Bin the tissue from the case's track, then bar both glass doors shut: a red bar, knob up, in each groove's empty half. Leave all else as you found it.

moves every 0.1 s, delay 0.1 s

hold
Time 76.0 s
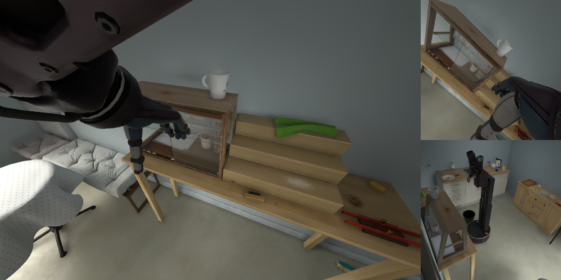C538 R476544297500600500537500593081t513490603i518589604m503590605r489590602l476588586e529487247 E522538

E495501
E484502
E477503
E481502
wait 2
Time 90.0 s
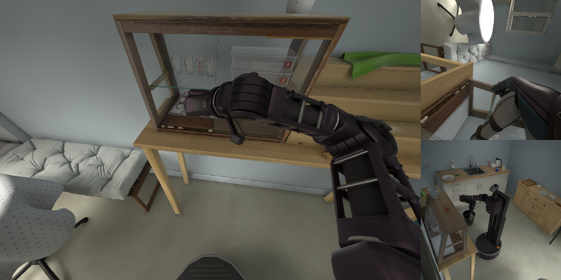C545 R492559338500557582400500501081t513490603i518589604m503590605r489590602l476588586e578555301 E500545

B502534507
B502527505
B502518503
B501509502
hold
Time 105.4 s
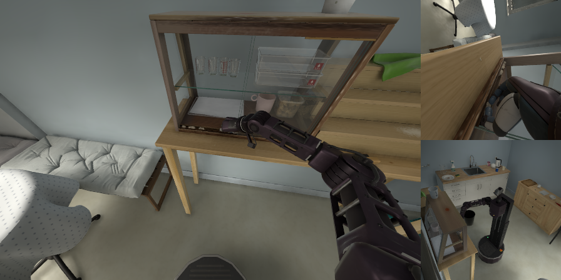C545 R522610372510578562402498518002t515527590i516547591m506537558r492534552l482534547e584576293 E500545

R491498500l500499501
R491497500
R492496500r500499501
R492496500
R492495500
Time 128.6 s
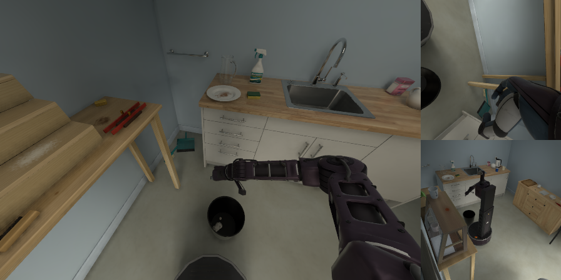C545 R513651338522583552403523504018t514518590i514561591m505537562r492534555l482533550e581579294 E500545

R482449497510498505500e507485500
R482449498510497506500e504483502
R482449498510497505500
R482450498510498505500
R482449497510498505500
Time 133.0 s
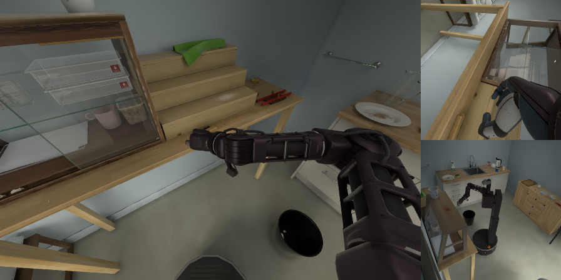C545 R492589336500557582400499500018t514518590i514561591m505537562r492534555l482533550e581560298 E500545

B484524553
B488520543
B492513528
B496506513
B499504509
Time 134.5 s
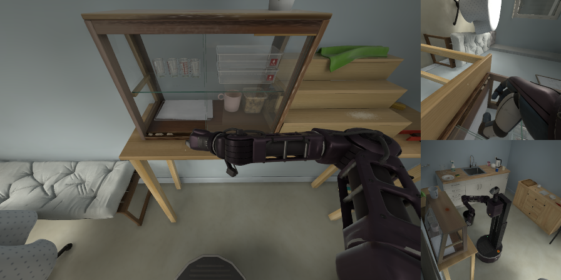C545 R492589336500557582400500500018t514518590i514561591m505537562r492534555l482533550e582560298 E500545

B498523542
B498516529
B499508514
hold
hold
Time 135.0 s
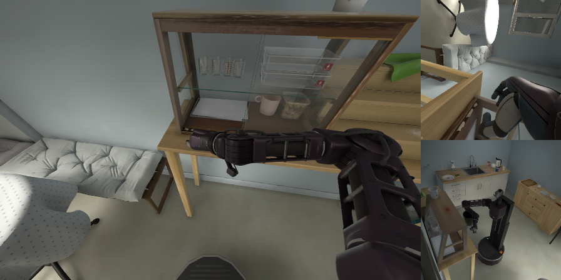C545 R493589337500557582400500500018t514518590i514561591m505537562r492534555l482533550e583560298 E500545

hold
hold
hold
R499507518496502500500t500499500i500502500
R501514537492504501500
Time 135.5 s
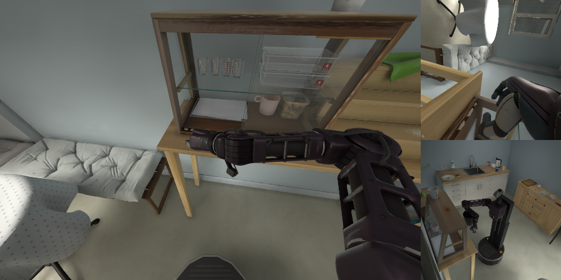C545 R492589337500557582400500500018t514518590i514561591m505537562r492534555l482533550e582560298 E500545

R501518548490506502500
R501518548490506502500
R500518547490506501500
R500517546491506501500
R500516541491506502500
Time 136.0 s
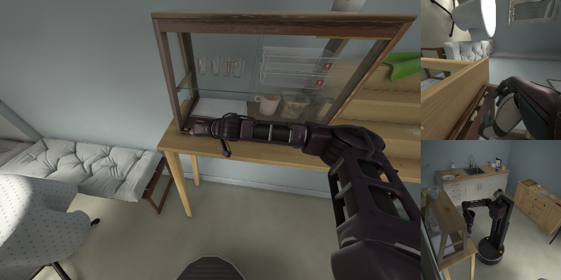C545 R493598358505569572400498509020t514517590i514562592m505537562r492534555l482533550e576560301 E500545

R499515534491505502500e478494510
R499509520494503501500
hold
R499500499500501500500
hold
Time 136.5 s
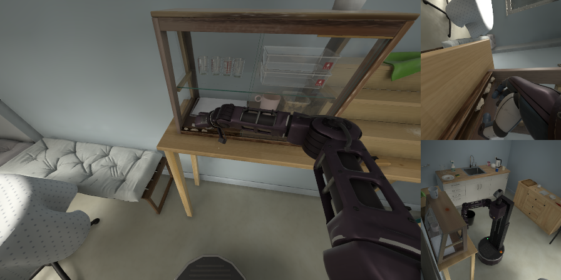C545 R494604372508578563401498516020t514517590i514563592m505537562r492534555l482533550e567558305 E500545

R499500499
hold
R500504499
R502511499
R502514499
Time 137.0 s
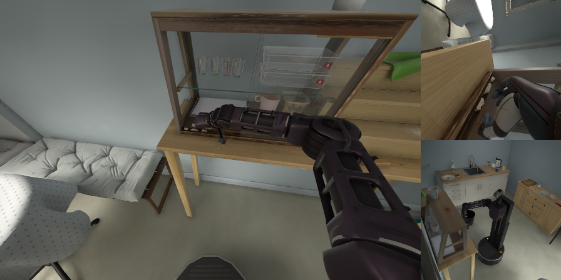C545 R494604372509577563401497517020t514517590i514563592m505537562r492534555l482533550e567558305 E500545

R501512499
R499507499
hold
R498501498t500499501
hold
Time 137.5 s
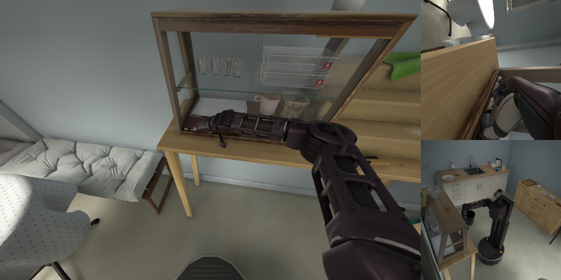C545 R495609372509577563401497517020t513517590i514563592m505537562r492534555l482533550e567562305 E500545

R499501499t501499501
Rt502505500i500495500
R499500500
R498500500i501495500
R497500500i501495500
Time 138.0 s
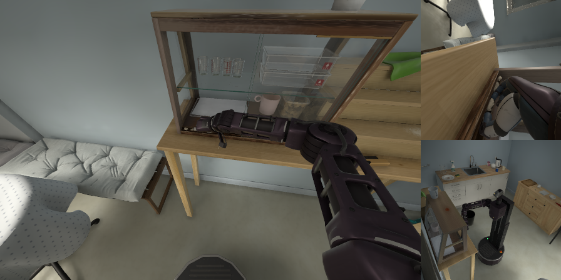C545 R495609372509577563401497517015t513520590i514558591m505537562r492534555l482533550e567562305 E500545

R497500499i500495500
R497500499t501502500i500496500
Rt501503500
Rt501504500
Rt501502500
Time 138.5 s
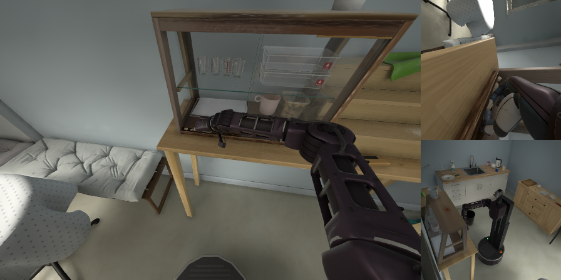C545 R494609372509577563401497517010t513522590i515554592m505537562r492534555l482533550e567562305 E500545

Rt501502499i501496499m500500499r500500499l500500499
Rt501502499m500500497r500500497l500500498
hold
Rt501502499i500497499m500500497l501500498
Rt501502499m500500497r499500498l501500498
Rt501502499
Rt501502500i500498500r500501498l500501498
hold
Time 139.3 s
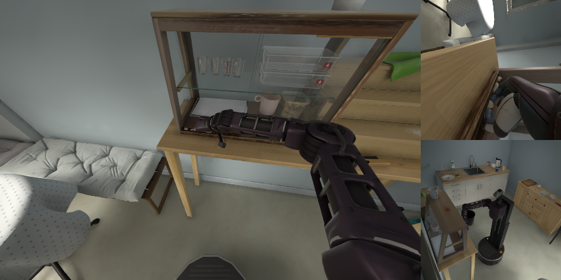C545 R494609372509577563401497517006t514525590i515551591m505537557r492535550l482534546e567562305 E500545

Ri500498500
hold
R501500498m500500501r500500501l500500501
R504499498r500499502l500499501
R506498498m500500502l500499502
R508497497i500499500m500500502r500499502
R507496497t501500500m500500502
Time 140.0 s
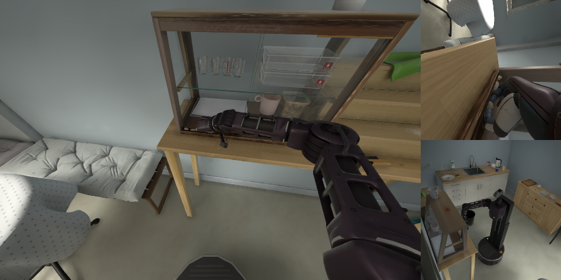C545 R496609372509577563401497517005t514526590i515550591m505536558r492534552l482533547e568561305 E500545

R506496498
R506496498m500500501r500500501l501500501
R506495498m500500501
R503493495
R500491492499499500500m500500501
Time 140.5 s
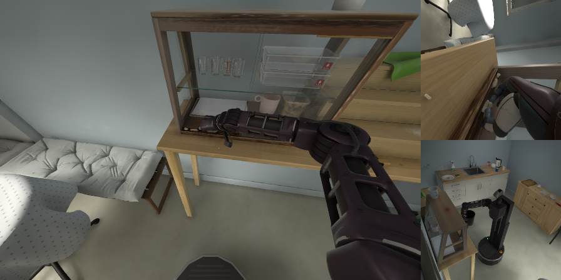C545 R500607371509577563401497517005t515525590i515550591m506536560r492534553l483533548e572560303 E500545

R497493485496496499500
R496497480493494499500
R495501480490492499500r500500501
R497502483489490499500
R497503487488489498500
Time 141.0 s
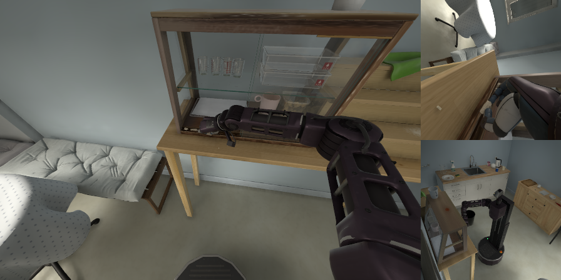C545 R498605363504584555400500508005t515525590i515550591m506536561r492534554l483533549e574556303 E500545

R498504489487489498500
R497504490487489499500
R497504491487488499500
R498505491487488499500
R498505491488489499500
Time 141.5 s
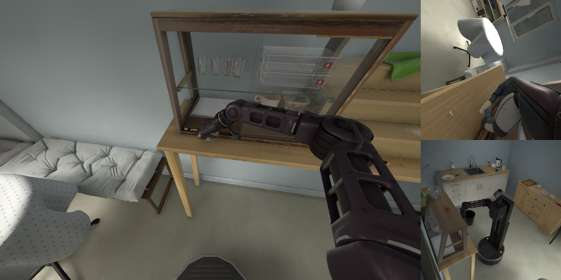C545 R497608358497594535401501487005t515525590i515550591m506536561r492534554l483533549e571557304 E500545

R497508492492492499500e491505503
R497510493496497500500
R498508495
R500503497500500500500
hold
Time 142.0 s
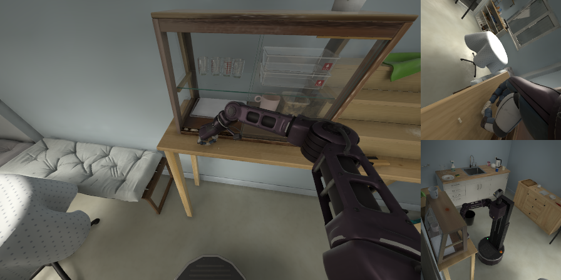C545 R497612354494597525402500479005t515525590i515550591m506536561r492534554l483533549e568561305 E500545

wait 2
Rl500500501
R499499499t500498500i500503500m500500501
R499497499t500496500i499507500r499500501
R499495499500502500500t500495500i499508500m500500502l500500501
R499491500497511502500r500500501
R499488500494520504500
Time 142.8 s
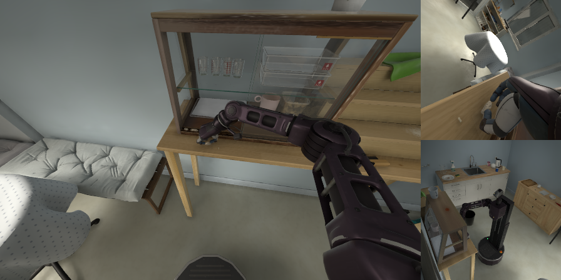C545 R497611354495597525402500479012t515522590i514556591m506536562r491534555l482533550e568560305 E500545

R499490499492525505500
R500494498492527505500e510485497
R501498498492528505500
R501499498493528505500
R501500498492527505500
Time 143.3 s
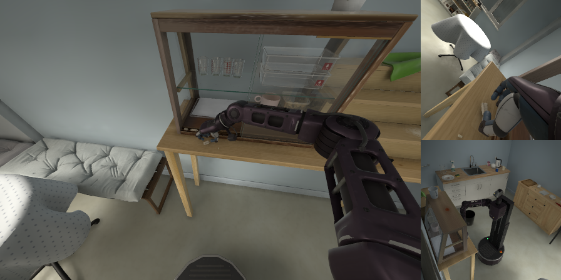C545 R497608354496599515403493521015t514520590i514558591m506536563r492534556l482533550e573554303 E500545

R501500498492527505500
R501500498492527505500
R501499498492527505500
R501499498492528505500
R502500498492528505500e502499499
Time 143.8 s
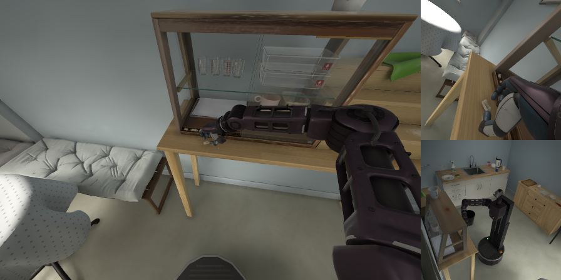C545 R498608353492600505424491565015t514520590i514558591m506536563r492534556l482533550e574548302 E500545

R502500498492528506500
R502501497492528506500
R501501497492527505500e498502501
R501500498493526504500
R500499498495517503500
